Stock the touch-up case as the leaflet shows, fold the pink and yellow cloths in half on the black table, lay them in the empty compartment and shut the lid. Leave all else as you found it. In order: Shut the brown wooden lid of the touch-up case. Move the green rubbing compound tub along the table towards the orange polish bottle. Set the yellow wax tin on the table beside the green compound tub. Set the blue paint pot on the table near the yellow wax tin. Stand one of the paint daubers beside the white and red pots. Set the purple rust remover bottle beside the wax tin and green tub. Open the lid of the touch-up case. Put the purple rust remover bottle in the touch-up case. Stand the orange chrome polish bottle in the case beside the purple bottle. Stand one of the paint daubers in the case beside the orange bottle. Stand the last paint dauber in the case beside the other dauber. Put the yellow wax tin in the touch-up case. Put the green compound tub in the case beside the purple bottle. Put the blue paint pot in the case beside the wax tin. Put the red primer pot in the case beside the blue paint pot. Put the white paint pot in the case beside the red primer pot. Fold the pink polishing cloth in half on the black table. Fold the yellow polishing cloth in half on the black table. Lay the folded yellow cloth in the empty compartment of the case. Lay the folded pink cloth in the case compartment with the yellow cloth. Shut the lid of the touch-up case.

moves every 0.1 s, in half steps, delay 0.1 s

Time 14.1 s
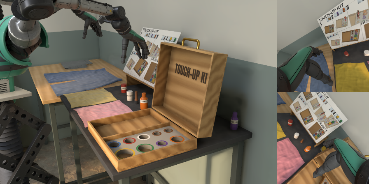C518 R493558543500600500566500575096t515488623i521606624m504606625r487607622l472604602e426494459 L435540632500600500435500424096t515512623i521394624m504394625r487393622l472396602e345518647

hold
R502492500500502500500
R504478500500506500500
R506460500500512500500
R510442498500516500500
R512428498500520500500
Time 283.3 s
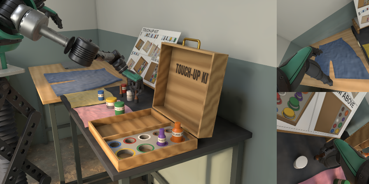C518 R493612586500600500599500483006t515535625i524557626m507555625r490541559l478541553e447542509 L366531681500600500433500425096t515512623i521394624m504394625r487393622l472396602e270511649

R499472456500502500500
R498476440500504500500i499495498r500501499
R500478432500506500500t501508498
R500482430i499494498m499497499l500500499
R500484432500504502500t502509497r500501499
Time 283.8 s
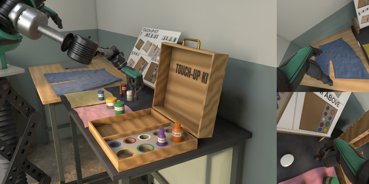C518 R493605574500600500598499481006t515535625i524557626m507555625r490542558l478541553e449538498 L366531681500600500433500425096t515512623i521394624m504394625r487393622l472396602e270511649

R500484436500506502500
R500484436r500500499l500500499
R502486436498504500500i498493498r500500499
R506488436498504500500
R512490438500504500500
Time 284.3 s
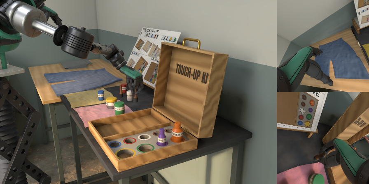C518 R493601557500600500597500477004t515536624i525558626m506554625r490543557l478541551e448529483 L366531681500600500433500425096t515512623i521394624m504394625r487393622l472396602e270511649

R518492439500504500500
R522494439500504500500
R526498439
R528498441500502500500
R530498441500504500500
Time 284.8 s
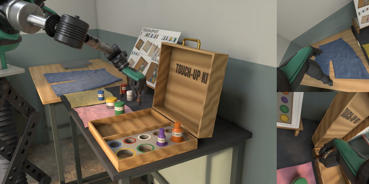C518 R498600541500600500597500474004t515536624i524558626m506554625r490543556l478541551e446519473 L366531681500600500433500425096t515512623i521394624m504394625r487393622l472396602e270511649

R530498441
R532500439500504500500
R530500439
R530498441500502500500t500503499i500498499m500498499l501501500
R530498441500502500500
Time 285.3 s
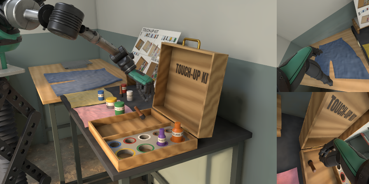C518 R506600526500600500596500471000t516542622i523553624m506552624r490543556l478541551e444511467 L366531681500600500433500425096t515512623i521394624m504394625r487393622l472396602e270511649

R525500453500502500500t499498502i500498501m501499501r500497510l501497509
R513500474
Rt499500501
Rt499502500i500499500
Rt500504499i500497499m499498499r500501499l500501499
